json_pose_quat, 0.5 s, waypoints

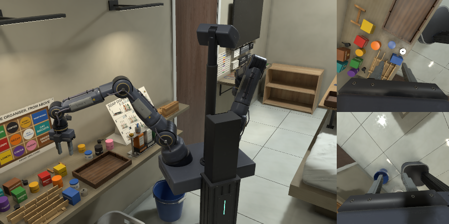R 402 -440 196, 0 0 -100, -100 -4 0, 55. L 116 701 243, -1 0 -100, -53 -85 1, 50. Base. Camera -1175 598 982, 86 -29 -41, -33 -95 -2
{"right": {"position": [0.402, -0.440, 0.196], "rotation": [0.002, -0.722, 0.692, 0.001], "gripper": 0.055}, "left": {"position": [0.116, 0.701, 0.243], "rotation": [0.003, 0.961, -0.277, -0.002], "gripper": 0.050}, "base": [0.000, 0.000, 0.000]}

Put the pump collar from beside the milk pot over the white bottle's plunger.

{"right": {"position": [0.401, -0.439, 0.197], "rotation": [0.003, -0.722, 0.692, 0.001]}, "left": {"position": [0.114, 0.702, 0.242]}, "base": [-0.056, 0.098, -0.048]}
